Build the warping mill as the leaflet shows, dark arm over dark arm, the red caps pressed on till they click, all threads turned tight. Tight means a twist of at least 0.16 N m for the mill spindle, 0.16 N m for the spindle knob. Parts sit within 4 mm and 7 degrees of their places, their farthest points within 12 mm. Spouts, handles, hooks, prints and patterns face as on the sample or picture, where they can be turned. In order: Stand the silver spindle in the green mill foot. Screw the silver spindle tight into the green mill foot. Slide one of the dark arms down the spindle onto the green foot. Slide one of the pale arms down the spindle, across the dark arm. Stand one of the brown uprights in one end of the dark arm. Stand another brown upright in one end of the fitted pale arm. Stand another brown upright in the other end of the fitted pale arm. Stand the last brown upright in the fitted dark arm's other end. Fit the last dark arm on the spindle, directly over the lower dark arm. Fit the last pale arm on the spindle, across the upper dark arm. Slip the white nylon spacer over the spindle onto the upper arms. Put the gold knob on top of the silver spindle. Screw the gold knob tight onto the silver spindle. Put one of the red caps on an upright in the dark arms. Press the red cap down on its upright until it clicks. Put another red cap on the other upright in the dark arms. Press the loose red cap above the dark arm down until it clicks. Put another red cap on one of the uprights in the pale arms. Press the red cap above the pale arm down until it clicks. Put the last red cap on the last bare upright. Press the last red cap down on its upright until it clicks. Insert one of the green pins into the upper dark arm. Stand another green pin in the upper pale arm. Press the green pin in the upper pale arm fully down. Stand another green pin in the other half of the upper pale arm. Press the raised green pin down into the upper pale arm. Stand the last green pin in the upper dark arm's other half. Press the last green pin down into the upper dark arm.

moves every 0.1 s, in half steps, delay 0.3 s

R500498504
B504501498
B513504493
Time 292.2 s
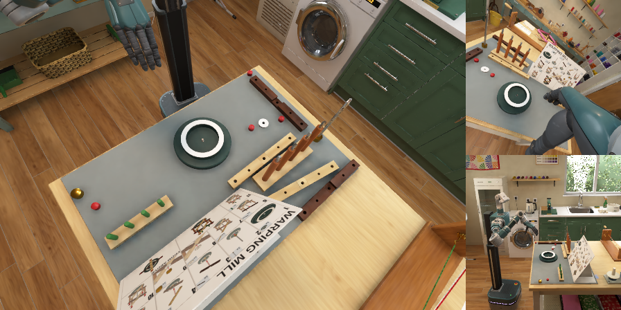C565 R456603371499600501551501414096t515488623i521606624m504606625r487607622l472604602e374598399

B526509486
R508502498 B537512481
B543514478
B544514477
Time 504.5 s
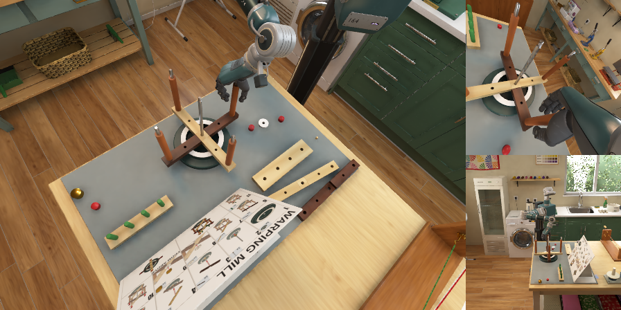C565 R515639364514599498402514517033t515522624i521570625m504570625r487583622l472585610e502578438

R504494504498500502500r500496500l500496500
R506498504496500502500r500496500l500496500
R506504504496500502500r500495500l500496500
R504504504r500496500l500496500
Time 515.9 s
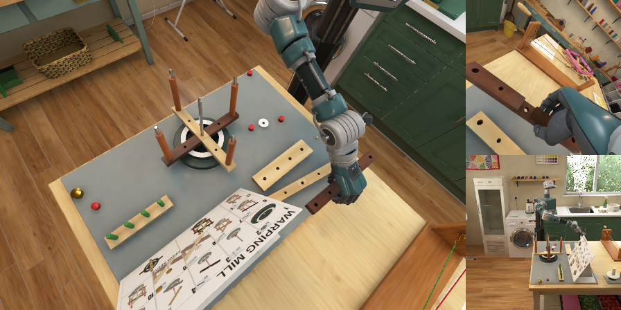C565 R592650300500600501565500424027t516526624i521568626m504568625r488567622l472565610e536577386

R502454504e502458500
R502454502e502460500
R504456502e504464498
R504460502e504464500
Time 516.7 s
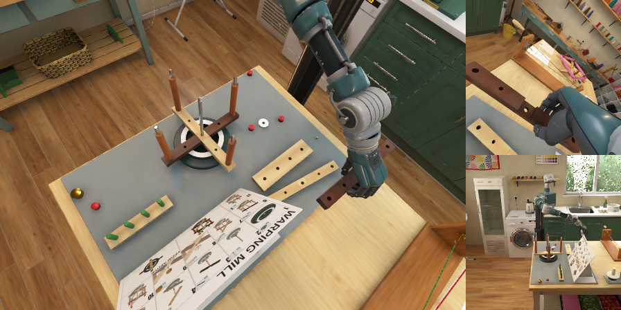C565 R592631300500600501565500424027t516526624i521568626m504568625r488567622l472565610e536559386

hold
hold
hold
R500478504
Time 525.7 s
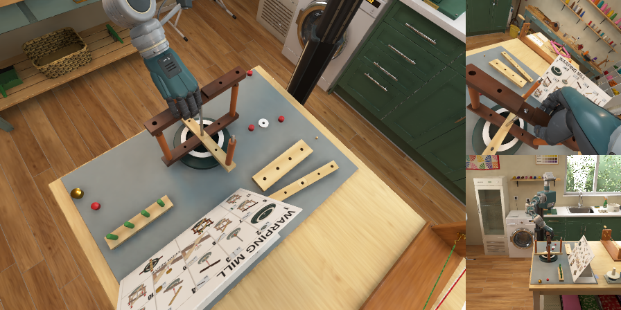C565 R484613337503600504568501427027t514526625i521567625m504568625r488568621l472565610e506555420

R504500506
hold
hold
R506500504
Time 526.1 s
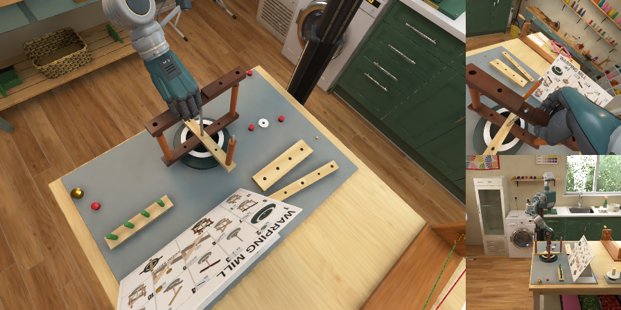C565 R484614337503600505568501427027t514526624i521567625m504568625r488568621l472565610e507555419

R506504504498500502500
R506506504
R504506504500502502500
R504506504
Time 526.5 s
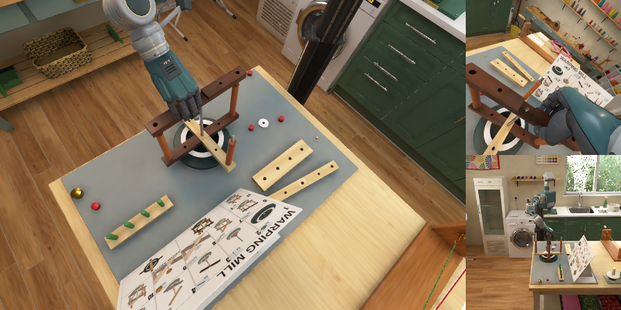C565 R484615337503600505568501427027t515526624i521567625m504568625r488568621l472565610e507555419

R504508504
R504510504
R504512504
R504510504
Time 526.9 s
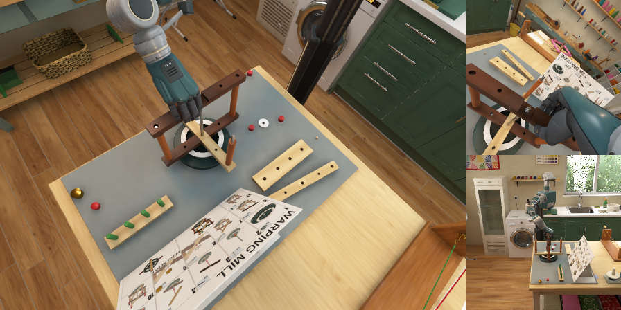C565 R484617337502600504568502426027t515526624i521567625m504568625r488568621l472565610e506556420

R504506504
R506502504
R506500504
R504500504
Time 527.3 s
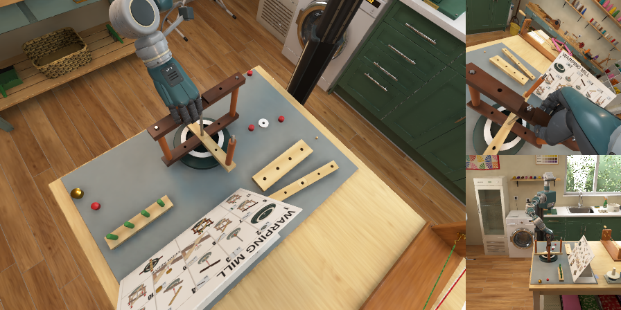C565 R484619337502600504568502426027t515526624i521567625m504568625r488568621l472565610e507557419

R504500504
hold
hold
Rt501511497i500493498m500497499r500498500
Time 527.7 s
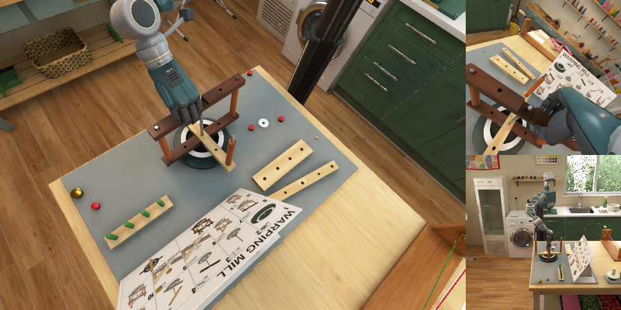C565 R484620337502600504568502426027t515526624i521567625m504568625r488568621l472565610e507558419

Rt500499500i500499500m500499500r500499500
Ri500501500m500501500r500501500l500501500
R504500504t500499500i500502500m500502500r500502500l500502500
Rt500499500i500503500m500503500r500503500l500503500
Rt500498500i500503500m500503500r500504500l500504500
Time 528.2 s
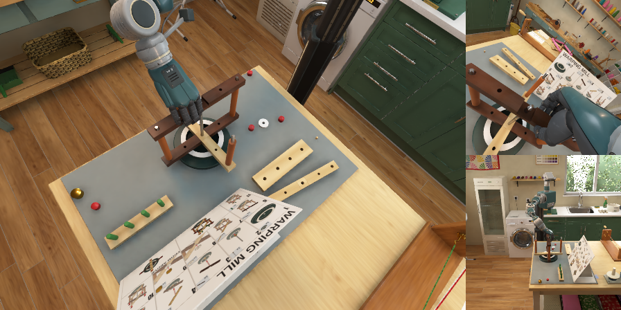C565 R485620337502600504568502426029t515524625i521568625m504568625r488568622l472565610e507558419

Rt500494500i500506500m500506500r500507500l500511500
Rm500504500r500505500
Rt500497500i500503500
hold
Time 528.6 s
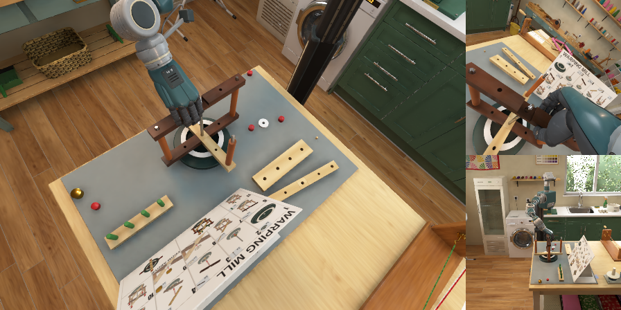C565 R484621337502600504568502426034t514522625i521571626m504572625r488572622l472569610e507558419

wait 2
R504484504t501501500i500499500r500499500l500499500e504490492
R504468504
R502452502
R500444498498502500500
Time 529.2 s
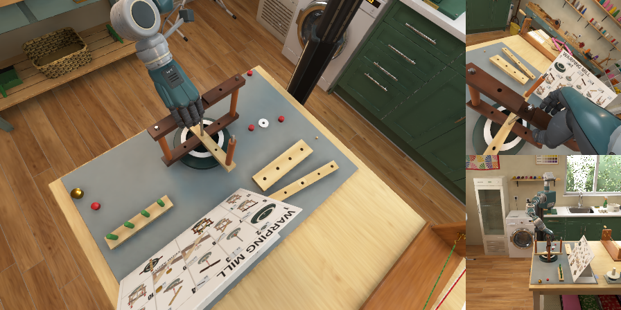C565 R484620337502600504568502426042t514518625i521575626m504575625r488576622l472578610e507558419

R500424494498504500500
R504406488500504500500
R517404483500504500500
R535416477500504502500
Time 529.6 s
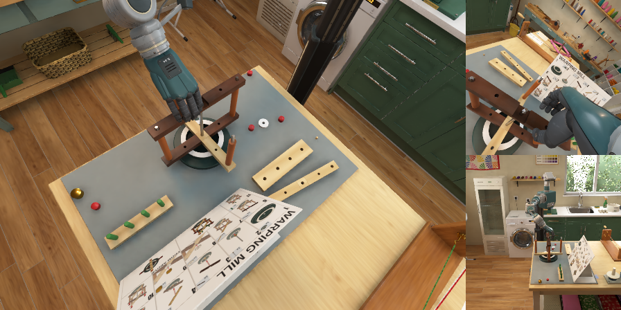C565 R484612336502600504567501426041t515519625i521574626m504575625r488575622l472577610e506554420

R553442474498506502500e502472498
R567468473498506500500
R579496473500506500500
R591520470500506500500
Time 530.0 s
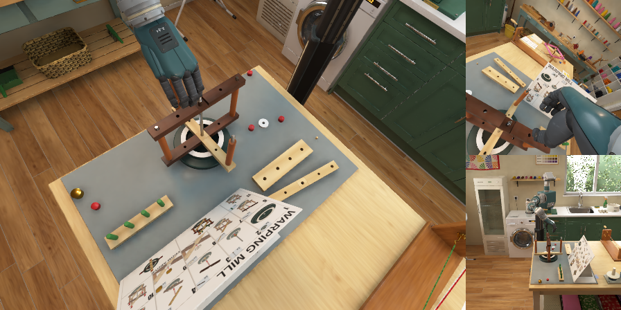C565 R487592332502600503565501424041t515519625i521574626m504575625r488575622l472577610e507547418

R595538470498506500500
R593546472498504500500
R589552477498504500500e506512488
R589554477498504500500e509510480
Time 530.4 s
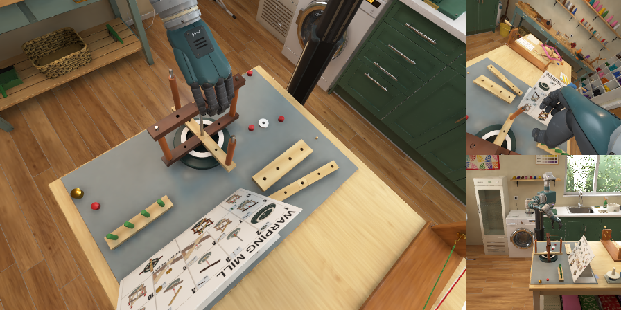C565 R503591325501600503561501421041t515519625i521574626m504575625r488575622l472577610e507545420

R589554477498504500500e513512475
R589554477e517516467
R589552477498504500500e519516467
R587554477e523514465
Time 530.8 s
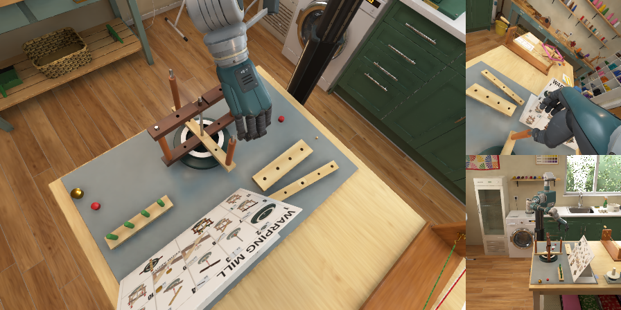C565 R522602319502600502558501419041t515519625i521574626m504575625r488575622l472577610e507547418

R585556479498504500500
R583558479498504500500
R579568479500504502500
R571574481500504502500
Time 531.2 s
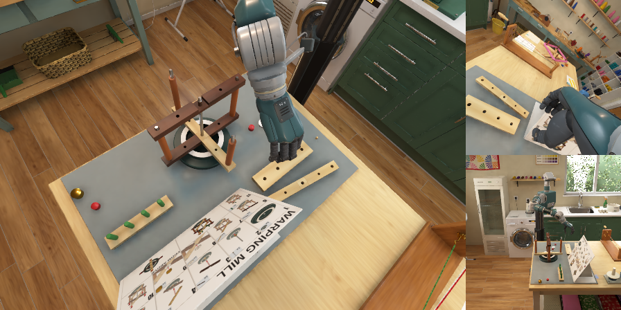C565 R541614313501600501557500418041t515519625i521574626m504575625r488575622l472577610e511550411

R563580484498506500500
R554588488e539536466
R542594490498504500500
R532596493498504502500
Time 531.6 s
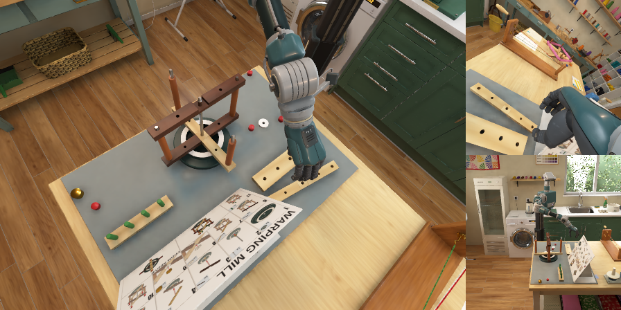C565 R558629308501600501554501416041t515519625i521574626m504575625r488575622l472577610e519555401

R522596497498504502500
R514588499
R508566502498502500500
R504542504
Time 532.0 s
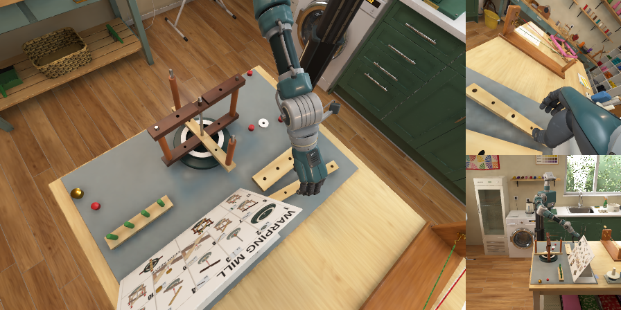C565 R567650305501600501551500414041t515519625i521574626m504575625r488575622l472577610e527565394

R502520504
hold
hold
R502496502
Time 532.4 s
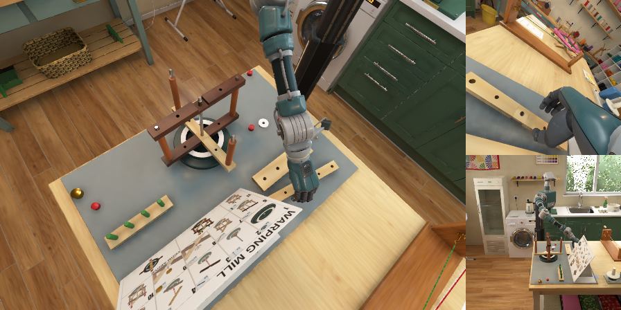C565 R568665305501600500550500413041t515519625i521574626m504575625r488575622l472577610e533575393

hold
R502498502
R502510504
R502520504502502500500e514516497
R502524504e518518493
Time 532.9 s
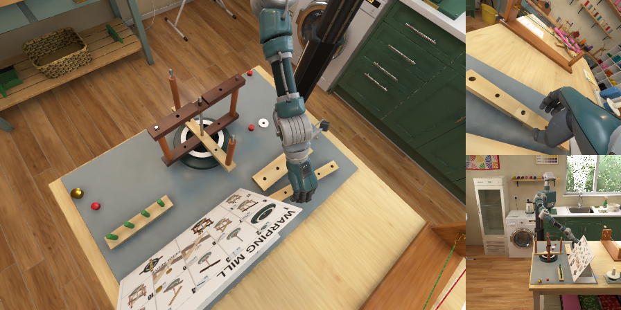C565 R568666305501600500550499413041t515519625i521574626m504575625r488575622l472577610e533576393

R502522504
R502518504
R502512504
hold
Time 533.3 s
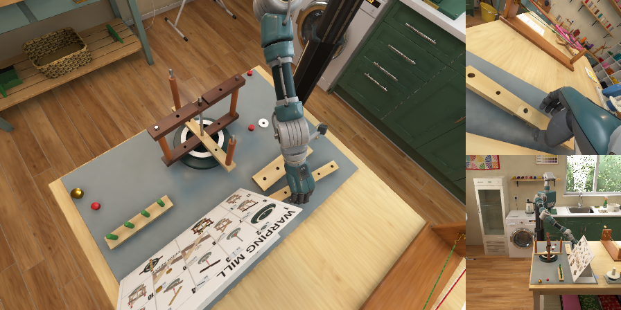C565 R568670305501600501549500413041t515519625i521574626m504575625r488575622l472577610e536578392

hold
hold
hold
R502498502t500503500i500497500m500498500r500497500l500498500
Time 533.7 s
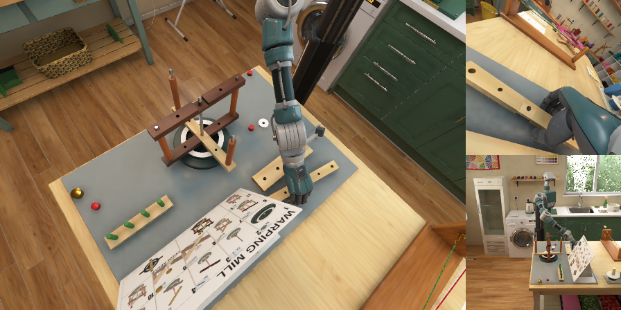C565 R568673305501600501549500413041t515519625i521574626m504575625r488575622l472577610e537581392

Rt500505500i500495500m500495500r500495500l500496500
Rt500505500i500495500r500495500
Rt500505500i500494500m500495500r500495500l500496500
Rt500505500i500494500m500495500r500495500l501495500
Rt499500500i500499500r500495500l501495500
Rt500502499i500498499m500501500r500499500l500494500
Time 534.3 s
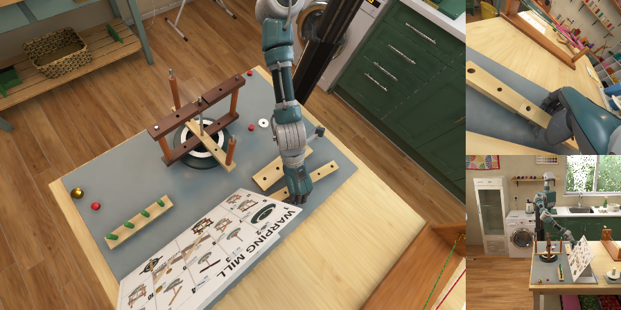C565 R568673305501600501549500413032t515523625i521570626m504571625r488571622l472573610e537581392

Rt501512497i500494498m500499499r500499500
Rt501521494i499490497m500497498r500498499
Rt502525492i499487496m500494498r500497499
R504494504t502524493i499487497r500496499
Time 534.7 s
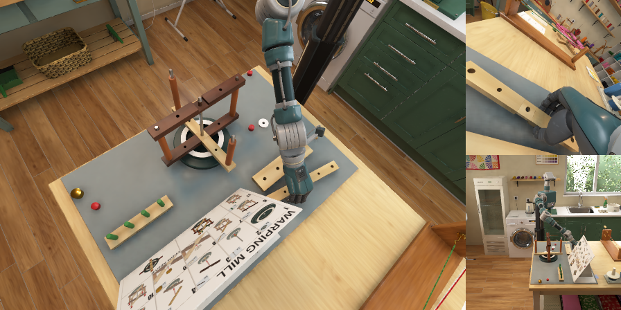C565 R568673305501600500549500413030t515523625i521568626m504568625r488567622l473568610e537581392

R504480504
R502460502500502500500t501522493
R502434502500508500500i500486496
R504412502500514500500e474418489
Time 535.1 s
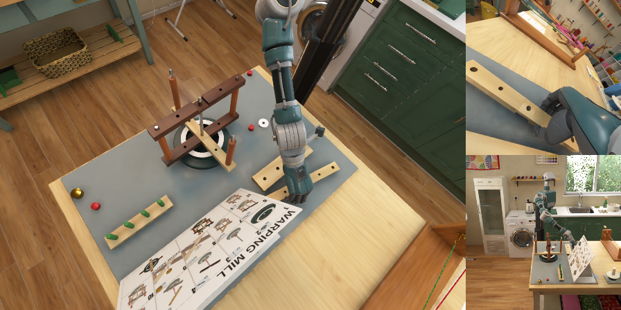C565 R568673305501600501549500413027t516526624i521567625m504568625r487567622l472565610e537581392

R502398504500520500500e474400493
R500392506500522500500
R494390508502524500500
R488390512502526500500
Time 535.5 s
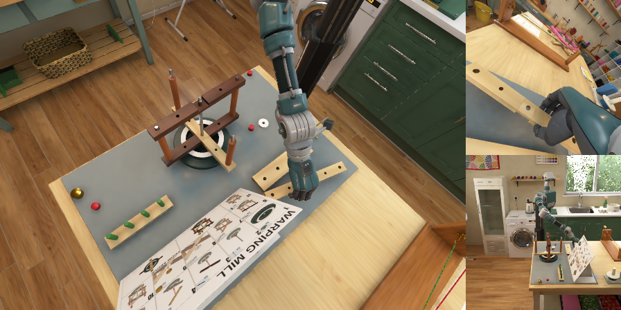C565 R568660305501600500544500410027t516526624i521568626m504568625r487567622l472565610e532569392

R479394517500526500500
R469398523500528500500e469440533
R459404528502532500500e468446541
R451412532502534500500e466456547
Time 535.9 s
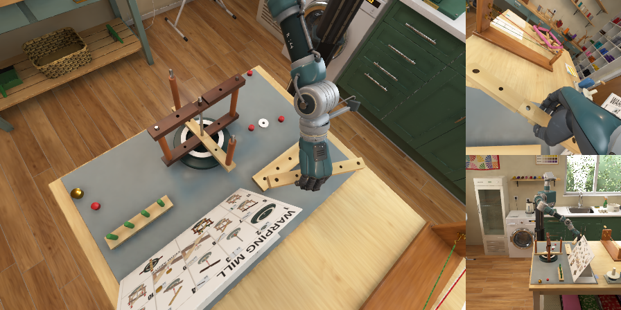C565 R566637306500600500528500404027t516526624i521568626m504568625r487567622l472565610e526549394

R439424538500534498500t499522494e462468554
R430432543500534500500
R422444547502534500500e458502562
R418454549502534500500
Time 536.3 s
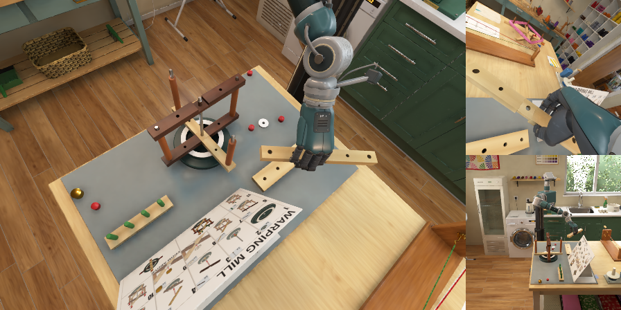C565 R557617311500600500505500400027t516526624i521568626m504568625r487567622l472565610e518537404

R414466553500534500500
R414470553500532500500
R412476553500532500500
R410482554502532500500e476508563
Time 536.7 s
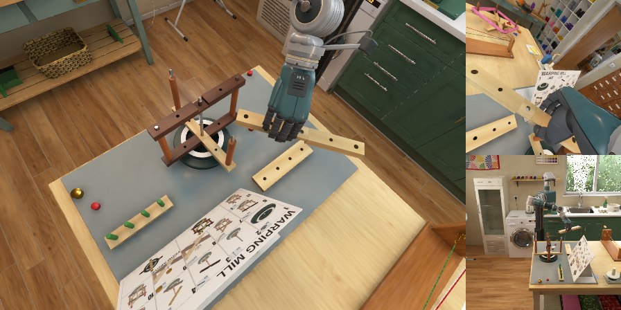C565 R539604320501600500479500402027t515526624i521567626m504568625r487567622l472565610e509536418

R410484554502530500500
R410484554500530500500
R410482554500532502500
R412484553500532502500
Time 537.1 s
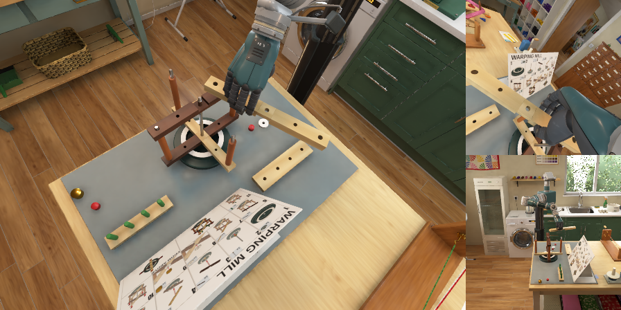C565 R519599332501600500456500410027t515526625i521567626m504568625r487567622l472565610e502538432

R418492549500528500500
R428506545500524500500
R447530534500518502500
R467548521500512502500
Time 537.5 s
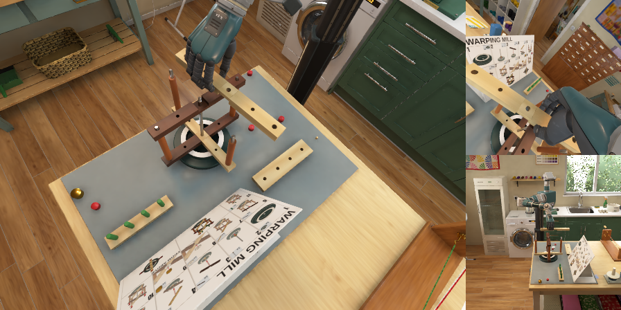C565 R499596343500600500436500423027t515526625i521567626m504568625r487567622l472565610e499542445

R486550511502506500500
R498540506
R502520504
hold
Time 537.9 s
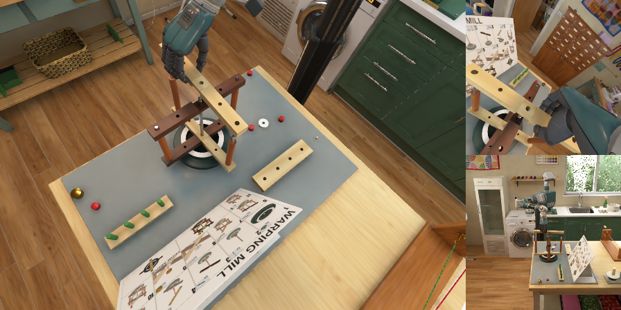C565 R486602350500600500426500433027t515526625i521567626m504568625r487567622l472565610e498546450

R504498502498500500500
hold
hold
hold
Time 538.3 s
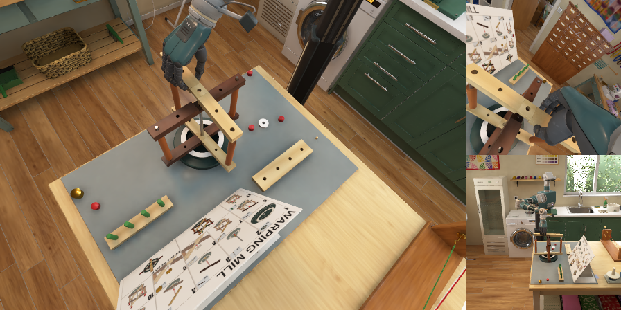C565 R485608351501600501425501433027t515526625i521567626m504568625r487567622l472565610e498546450

hold
hold
R502496502
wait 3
R502502502498500500500
R502508502496498498500
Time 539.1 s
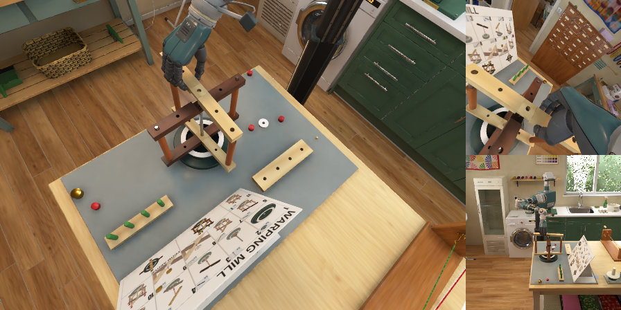C565 R485608350501600500425501433027t515526625i521567626m504568625r487567622l472565610e498546450

R502512504494496498500t499522493m501495499r501496499
R502510504494496498500
R502510504496496498500
R502510502496496498500
hold
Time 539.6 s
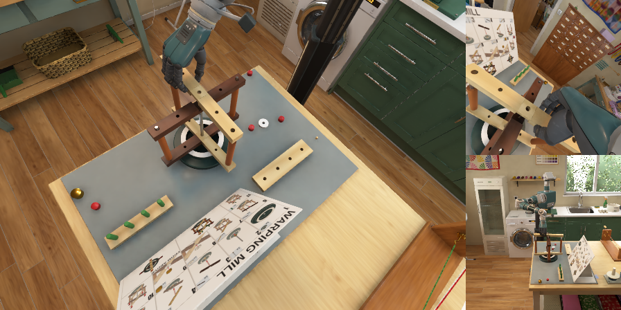C565 R485609350502600498426499432027t515526624i521567626m504568625r487567622l472565610e498547451

hold
hold
R504494502502502502500
R506492502504504504500
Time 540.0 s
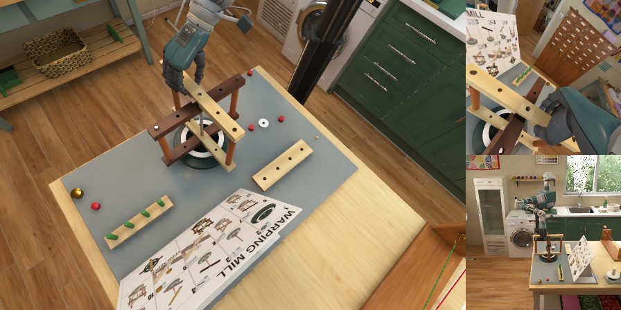C565 R485612350503600495428499430027t515526624i521567626m504568625r488567622l472565610e498548452

R506496500
R504500502
R502502504
R502502504
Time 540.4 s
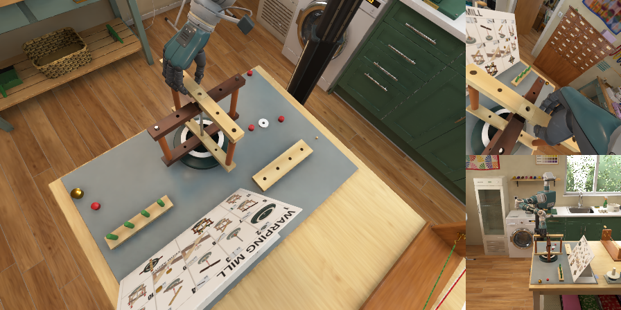C565 R485611350502600497427499432027t515526624i521567626m504568625r488567622l472565610e498547451

R502502502
R502502502
hold
hold
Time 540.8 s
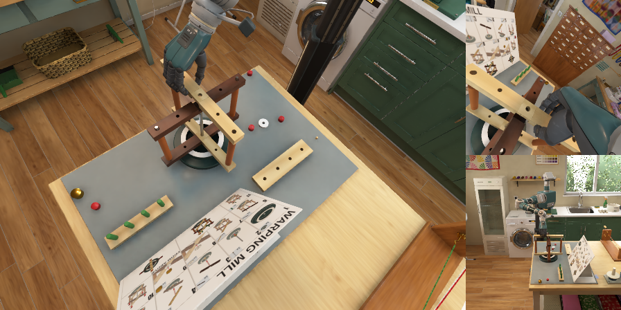C565 R486612350501600497427499432027t515526624i521567626m504568625r488567622l472565610e498547451

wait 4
R502498502500498500500
hold
hold
R504498504
